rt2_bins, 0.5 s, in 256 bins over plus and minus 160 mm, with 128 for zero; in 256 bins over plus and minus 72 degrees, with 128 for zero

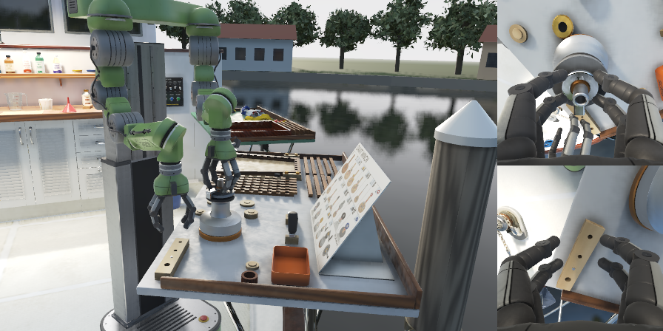R 462 -271 85, 0 0 -100, 49 87 0, 53, tips 18 -34 147, 18 34 147, -18 34 146, -18 -34 147. L 475 -96 154, 0 0 -100, 100 6 0, 33, tips 19 24 146, 18 -24 146, -18 -24 146, -18 25 146. Base. Camera 1275 -889 549, -63 73 -28, 75 66 2

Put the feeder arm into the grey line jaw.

0 128 128 128 128 128 128 148 128 128 128 128 128 128 128 128 128 128 128 128 128 128 128 128 128 128 171 128 138 130 128 115 131 128 115 131 128 141 131 128 128 128
